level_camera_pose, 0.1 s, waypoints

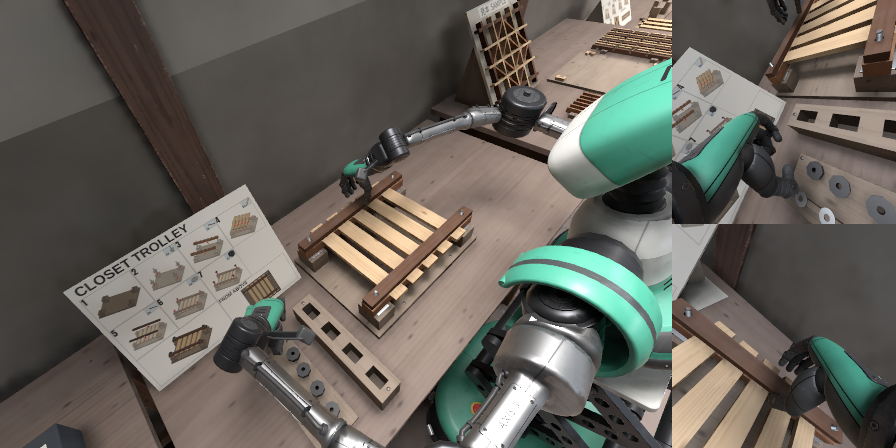R -4 617 672, -2 100 -1, -77 0 64, 43, tips 15 17 125, 22 75 126, 4 74 125, -13 75 122, -28 76 110. L -186 666 304, 0 100 1, 3 1 -100, 24, tips 16 -20 107, 16 -73 108, 6 -44 74, -10 -40 66, -21 -39 60. Base. Camera 758, -7 73 68, 99 10 0
R499654418498600499423500564043t500500500i500500500m500500500r500500500l500500500 L453666326500600501503501400024t500500500i500500500m500500500r500500500l500500500 B500500500

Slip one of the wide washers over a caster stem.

R510650425499600498424500565043t500501500i500501500m500501500r500501500l500501500 L447675318500600500504500400021t500498500i500502500r500500499
